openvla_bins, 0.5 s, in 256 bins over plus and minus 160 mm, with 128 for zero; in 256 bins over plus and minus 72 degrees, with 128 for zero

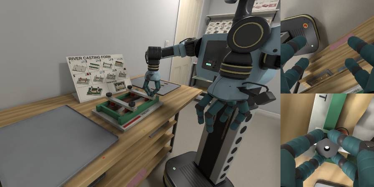R 64 -3 727, -4 92 39, -94 -17 31, 4, tips 19 -12 131, 19 8 130, -19 12 131, -19 -8 130. L 216 82 351, -4 92 39, -98 4 -17, 56, tips 19 36 131, 19 -36 131, -19 -36 131, -19 36 131. Base. Camera 376, 4 -92 -39

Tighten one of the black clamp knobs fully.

128 129 127 127 145 135 16 128 128 128 128 128 128 128 128 128 128 127 128 128 128 128 128 128 128 128 128 128 128 128 128 128 128 128 128 128 128 128 128 128 128
